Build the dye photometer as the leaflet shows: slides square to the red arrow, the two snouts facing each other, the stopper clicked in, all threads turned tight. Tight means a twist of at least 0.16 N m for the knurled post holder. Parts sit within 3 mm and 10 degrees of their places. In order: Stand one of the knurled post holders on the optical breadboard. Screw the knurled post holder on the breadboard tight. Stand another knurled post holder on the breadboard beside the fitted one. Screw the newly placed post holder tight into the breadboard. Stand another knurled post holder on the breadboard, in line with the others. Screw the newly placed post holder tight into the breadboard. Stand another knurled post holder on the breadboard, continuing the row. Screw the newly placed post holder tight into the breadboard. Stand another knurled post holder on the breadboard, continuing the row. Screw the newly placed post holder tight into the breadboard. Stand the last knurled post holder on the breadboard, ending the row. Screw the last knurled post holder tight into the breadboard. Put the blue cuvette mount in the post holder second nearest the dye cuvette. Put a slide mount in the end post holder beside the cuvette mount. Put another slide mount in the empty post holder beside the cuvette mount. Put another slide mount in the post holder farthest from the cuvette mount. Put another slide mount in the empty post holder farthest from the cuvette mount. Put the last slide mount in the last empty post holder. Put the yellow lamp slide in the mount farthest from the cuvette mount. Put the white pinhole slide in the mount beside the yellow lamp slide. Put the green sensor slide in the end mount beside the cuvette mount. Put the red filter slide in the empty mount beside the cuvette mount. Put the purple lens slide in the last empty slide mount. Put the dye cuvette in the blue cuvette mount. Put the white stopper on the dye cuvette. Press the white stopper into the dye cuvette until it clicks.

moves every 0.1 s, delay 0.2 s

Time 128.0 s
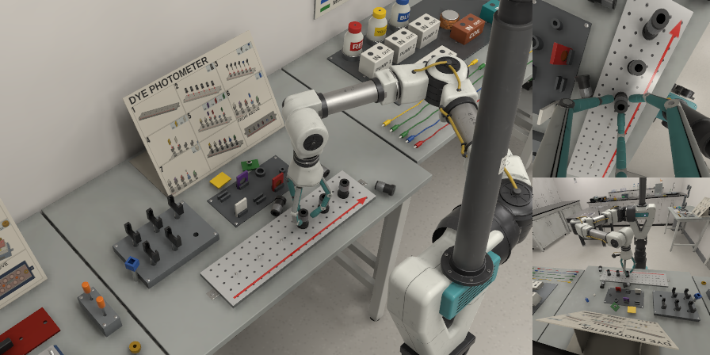C548 R524838520500600500573500432033t500477699i520512699m480511699e605761555

R500499498500447500500
R500499499500469500500
hold
hold
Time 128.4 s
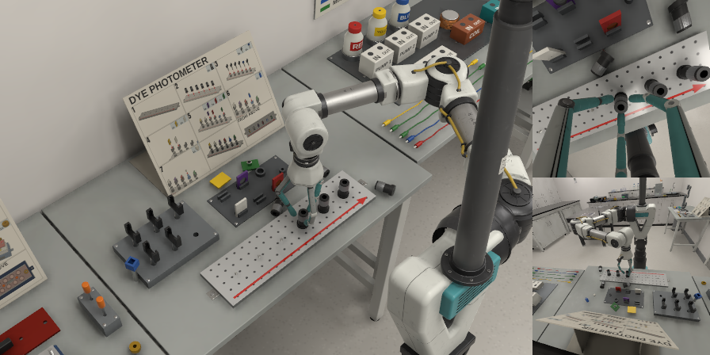C548 R524838520500600500599500489033t500477699i520512699m480511699e604761555

hold
hold
Rt500502500i498499500m502499500
R500499498500501500500t500504500i496497500m504498500
Rm504498500
